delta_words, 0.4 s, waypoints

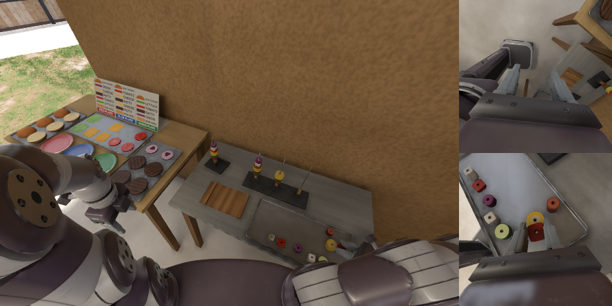R 478 847 237, -43 72 54, 77 -1 63, 34. L -309 526 227, 0 100 0, 10 0 99, 60. Base. Camera 908, 0 73 68, 100 0 0

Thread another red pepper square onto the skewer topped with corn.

R left 87 down 3 away 42 ccw 4 close 2 L away 1 tipaway 0 B500500500
